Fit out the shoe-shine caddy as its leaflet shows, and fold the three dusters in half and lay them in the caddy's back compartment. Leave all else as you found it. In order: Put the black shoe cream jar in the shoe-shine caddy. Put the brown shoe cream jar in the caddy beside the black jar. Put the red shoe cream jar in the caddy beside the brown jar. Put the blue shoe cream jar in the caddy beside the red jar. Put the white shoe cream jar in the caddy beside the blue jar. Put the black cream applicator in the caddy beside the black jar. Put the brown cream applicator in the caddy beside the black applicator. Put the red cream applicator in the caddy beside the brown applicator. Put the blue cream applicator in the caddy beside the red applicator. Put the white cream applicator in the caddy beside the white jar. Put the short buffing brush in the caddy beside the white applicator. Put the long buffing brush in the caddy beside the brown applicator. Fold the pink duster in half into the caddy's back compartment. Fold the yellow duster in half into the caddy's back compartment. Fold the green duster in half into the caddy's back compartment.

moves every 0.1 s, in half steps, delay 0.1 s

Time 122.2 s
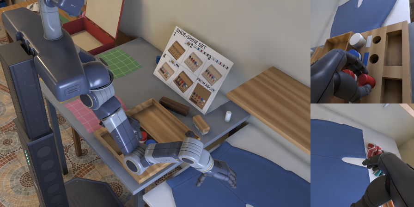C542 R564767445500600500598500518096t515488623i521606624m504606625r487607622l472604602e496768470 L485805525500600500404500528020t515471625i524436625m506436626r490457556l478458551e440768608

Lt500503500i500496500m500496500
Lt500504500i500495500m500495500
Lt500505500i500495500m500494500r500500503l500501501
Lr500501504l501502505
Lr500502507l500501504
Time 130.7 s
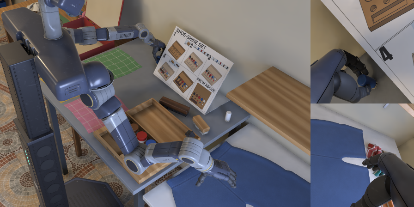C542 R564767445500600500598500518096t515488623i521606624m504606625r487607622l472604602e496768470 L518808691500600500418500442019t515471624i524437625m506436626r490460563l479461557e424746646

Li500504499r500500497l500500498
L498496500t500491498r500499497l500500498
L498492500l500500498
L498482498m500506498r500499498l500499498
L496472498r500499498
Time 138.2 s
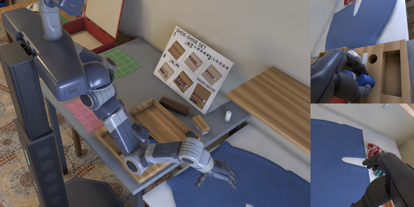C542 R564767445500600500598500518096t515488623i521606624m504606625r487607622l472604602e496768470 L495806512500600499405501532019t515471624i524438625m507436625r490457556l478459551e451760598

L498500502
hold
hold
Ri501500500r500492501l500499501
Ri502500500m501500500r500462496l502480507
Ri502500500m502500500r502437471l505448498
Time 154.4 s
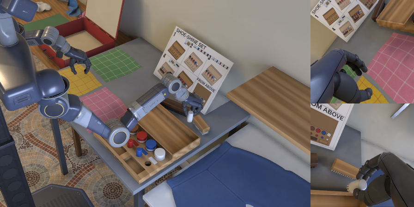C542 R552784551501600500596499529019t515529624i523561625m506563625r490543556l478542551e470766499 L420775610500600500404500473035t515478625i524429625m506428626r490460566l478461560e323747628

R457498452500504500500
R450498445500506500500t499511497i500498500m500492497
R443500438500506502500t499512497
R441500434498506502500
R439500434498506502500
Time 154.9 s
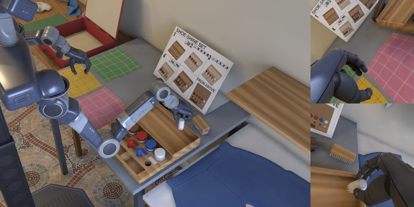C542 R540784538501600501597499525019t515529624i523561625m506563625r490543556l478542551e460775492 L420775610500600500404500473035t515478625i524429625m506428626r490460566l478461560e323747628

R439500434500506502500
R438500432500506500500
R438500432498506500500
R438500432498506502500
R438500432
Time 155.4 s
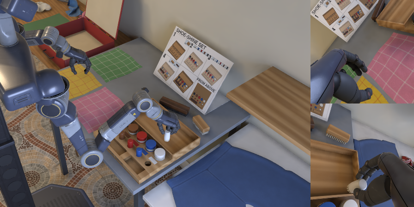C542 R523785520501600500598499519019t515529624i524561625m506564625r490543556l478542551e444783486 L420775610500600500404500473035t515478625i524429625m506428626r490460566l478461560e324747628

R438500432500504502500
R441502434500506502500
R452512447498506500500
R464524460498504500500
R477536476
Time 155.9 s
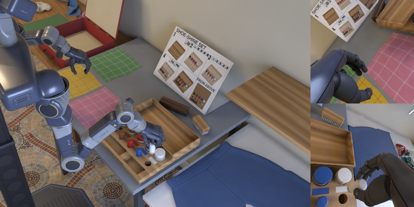C542 R509785504500600501599500514019t515529624i524561625m506564625r490543556l478542551e427787485 L420775610500600500404500473035t515478625i524429625m506428626r490460566l478461560e324747628

R491544489
R498542496
R500534496
R500522498
R498514498
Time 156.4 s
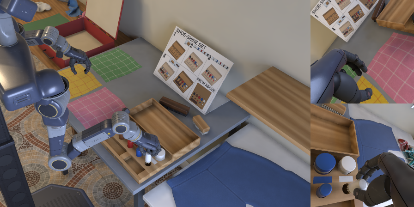C542 R505796500500600500599500513019t515529624i524561625m506564625r490543556l478542551e416787486 L420775610500600500404500473035t515478625i524429625m506428626r490460566l478461560e324747628

hold
hold
hold
R500500500
R502502502
R502506502
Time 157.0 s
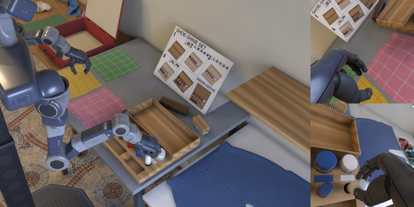C542 R505798500500600500599500513019t515529624i524561625m506564625r490543556l478542551e414787486 L420775610500600500404500473035t515478625i524429626m506428626r490460566l478461560e324747628

R500508500
R500510498
R500510498
R498510498
R498510498
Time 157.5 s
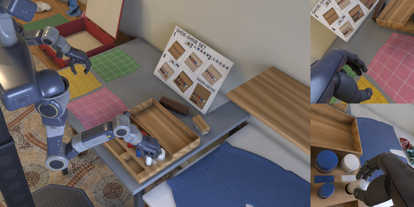C542 R505800500500600500599500513019t515529624i524561625m506564625r490543556l478542551e413787486 L420775610500600500404500473035t515478625i524429625m506428626r490460566l478461560e324747628

R500510498
R500510498
R498510498
R498510498
R500510498
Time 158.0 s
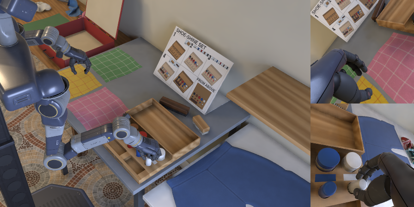C542 R505803500500600500599500513019t515529624i524561625m506564625r490543556l478542551e411787486 L420775610500600500404500473035t515478625i524429625m506428626r490460566l478461560e324747628

R500510498
R500508498
hold
hold
Rt500505499i500499500m500495498
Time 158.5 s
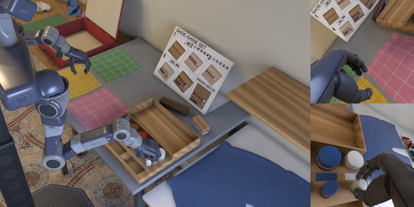C542 R505805500500600500599500513019t515529624i524561625m506564625r490543556l478542551e410786486 L419775610500600500404500473035t515478625i524429625m506428626r490460566l478461560e324747628

Rt501500500i500499500m500499500
Rt500498500i500502500m500502500
Rt500498500i500503500m500503500
R498500498t499497500i500505500m500504500
Rt499495500i500508500m500506500r500499502l500499501
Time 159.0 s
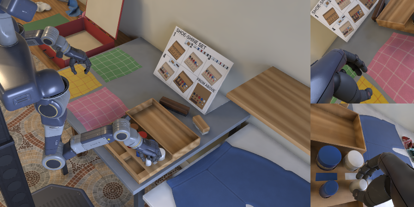C542 R506805500500600500599500513023t515526625i524563625m506565625r490543556l478542551e410786486 L420775610500600500404500473035t515478625i524429625m506428626r490460566l478461560e324747628

Rt500496500r500497503l501498505
Rt500498500r500498506l500499503
Rr500499504l501498505
Rl501499504
R500496498r500500502
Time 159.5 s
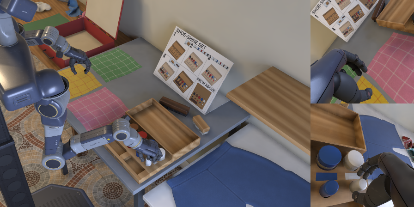C542 R505805500500600500599500513034t515522625i524571625m506571625r490540561l478540555e410786486 L420775610500600500404500473035t515478625i524429625m506428626r490460566l478461560e324747628

R500492498r500500502l500500502
R500482498r500500502l500500502
R498472498r500500502
R500460498r500500502
R500450500r500500502
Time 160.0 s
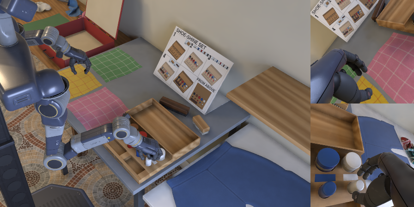C542 R505803500500600500599500513034t515522625i524571625m506571625r490540564l479539559e412787486 L420775610500600500404500473035t515478625i524429625m506428626r490460566l478461560e324747628

R509448507
R520456520500498500500
R538468536500494500500
R554484553500490502500
R563494562500490502500e580488494
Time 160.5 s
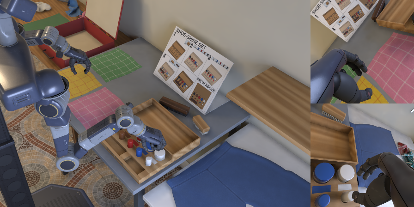C542 R510790505500600500599500515034t515522625i524571625m506571625r490540566l479539560e426787485 L420775610500600500404500473035t515478625i524429625m506428626r490460566l478461560e324747628

R565498563502490500500
R567498561502490498500
R565498565502490498500
R565496563500490498500
R565496563502490498500
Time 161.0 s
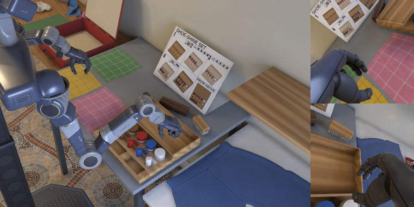C542 R526789521499600500597501524034t515522625i524571625m506571625r490540566l479539560e447782486 L420775610500600500404500473035t515478625i524429625m506428626r490460566l478461560e324747628

R565498565502490500500
R565498563502490500500
R565498563502490498500
R567498563502490498500
R565496565502490498500
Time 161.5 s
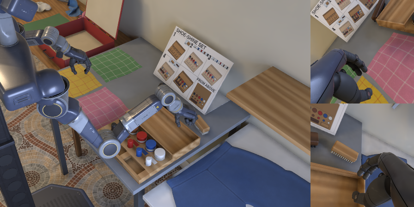C542 R545789538499600500594501533034t515522625i524571625m506571625r490540566l479539560e464772492 L420775610500600500404500473035t515478625i524429625m506428626r490460566l478461560e323747628

R565496565502490498500
R563500562502490498500
R558502556502490498500
R545512545502492498500
R529526527
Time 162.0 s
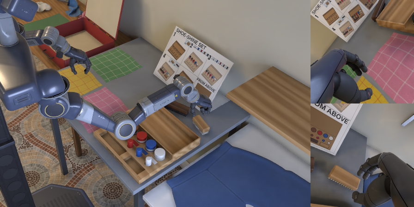C542 R564789557499600500590501543034t515522625i524571625m506571625r490540566l479539560e478756503 L420775610500600500404500473035t515478625i524429625m506428626r490460566l478461560e323747628

R513534513502498498500
R504536504
R500530500
R498520498
R498510498
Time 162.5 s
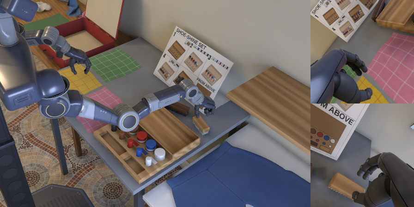C542 R568797562499600500590501545034t515522625i524571625m506571625r490540566l479539560e480751507 L420775610500600500404500473035t515478625i524429625m506428626r490460566l478461560e323747628

hold
hold
hold
R498500498t500492500i500508500m500508500
R498504498t500490500i500511500m500510500
R498508500500502500500i500509500
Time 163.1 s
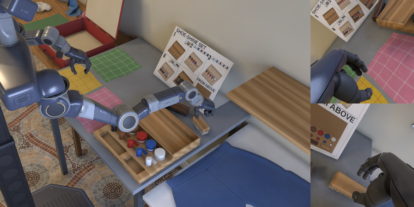C542 R568799562500600500590500545037t515521625i524572625m506573625r490540566l479539560e480752507 L420775610500600500404500473035t515478625i524429625m506428626r490460566l478461560e323747628

R498512500500504500500
R498516502
R498520500500502498500
R498522498
R498522498
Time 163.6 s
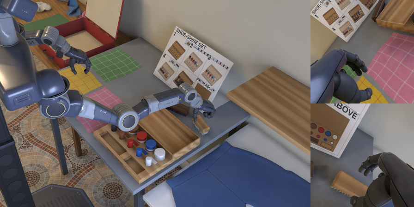C542 R569803562500600500590500543054t515513625i524581625m506581625r490540566l479539560e479752508 L420775610500600500404500473035t515478625i524429625m506428626r490460566l478461560e323747628

R498522498
R498522498
R498518498
R498514498
R498508498
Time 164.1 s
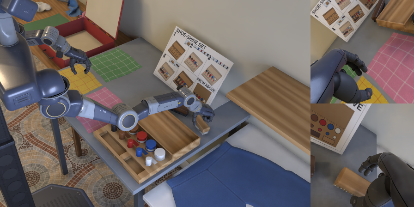C542 R569809562500600500591500543054t515513625i524581625m506581625r490540566l479539560e479752509 L420775610500600500404500473035t515478625i524429625m506428626r490460566l478461560e323747628

R498504498
hold
hold
hold
Rt500506500i500495500m500495500
hold
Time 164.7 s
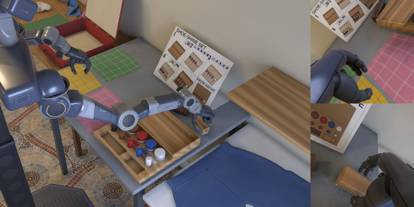C542 R569811562501600500591500543054t515513625i524581625m506581625r490540566l479539560e479752509 L420775610500600500404500473035t515478625i524429625m506428626r490460566l478461560e323747628

Rt500506500i500495500m500495500
Rt500505500i500495500m500495500
Rt500504500i500495500m500495500
Rt500504500i500495500m500495500
Rt500500499i500495500m501500500
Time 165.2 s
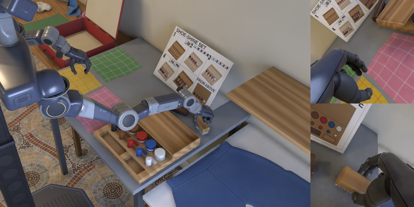C542 R569811562501600500591500543038t515520625i524573626m506573625r490540566l479539560e479752509 L420775610500600500404500473035t515478625i524429625m506428626r490460566l478461560e323747628

Rt501508498i500497499m500497499r500500499l500500499
Rt501516497i499494499m500494498r500500497l500500497
Rt502522495i499492498m499491497l501500497
Ri499491498m500491497r500500497
Ri499489498m500489497r500500497l501501498
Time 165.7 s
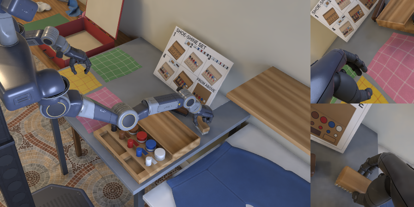C542 R569811562500600500591500543035t515522624i524572626m506573625r490540563l479539557e479752509 L420775610500600500404500473035t515478625i524429625m506428626r490460566l478461560e323747628

Rl501500498
Rt501520495r500500497l500500498
Rr500500497l500500498
R498496498
R498492498r500501498l500501498
R498482498
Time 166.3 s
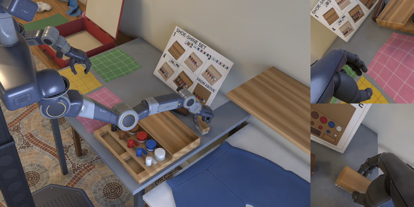C542 R569811562500600500591500543035t515522624i524572626m507572625r490540559l479540554e479752509 L420775610500600500404500473035t515478625i524429625m506428626r490460566l478461560e323747628

R498472496
R498460498r499501498l500501498
R496450498
R498438498
R498430496r500502499
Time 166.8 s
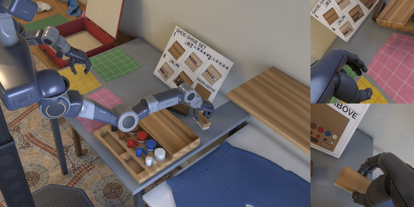C542 R568801562501600500591499543035t515522624i524571626m507572625r490542556l478542551e479753508 L420775610500600500404500473035t515478625i524429625m506428626r490460566l478461560e323747628

R487434487e508500485
R467452473500498502500
R449472457500496502500
R436488446500494500500
R429498441500494500500
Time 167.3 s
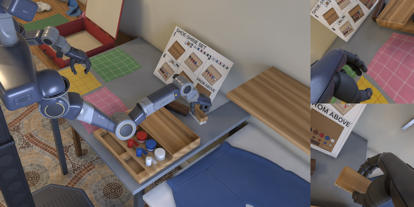C542 R561788556501600500590499544035t515522624i524571626m507572625r490543555l478542551e477758502 L420775610500600500404500473035t515478625i524429625m506428626r490460566l478461560e323747628

R427500441500494502500
R429500441500494502500
R429502441498494502500
R427502441498494502500
R427500441500494502500
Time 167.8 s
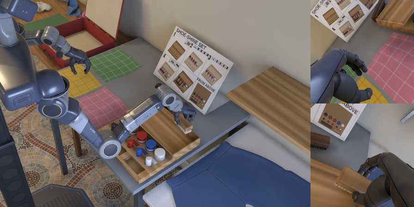C542 R542788541501600500587499549035t515522624i524571626m507572625r490543555l478542551e463773491 L420775610500600500404500473035t515478625i524429625m506428626r490460566l478461560e323747628

R429500441500492502500
R429500441
R429500441500494502500
R427502441500492502500
R427502441498492500500
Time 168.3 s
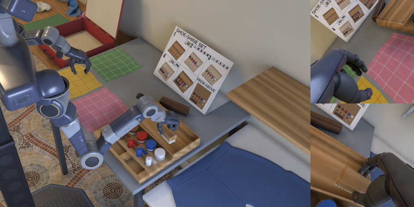C542 R523788525500600501584499554035t515522624i524571626m507572625r490543555l478542551e447782485 L420775610500600500404500473035t515478625i524429625m506428626r490460566l478461560e324747628

R429500441498494500500
R429500439500494502500
R429500441500494502500
R429500441500494502500
R429502441498494502500
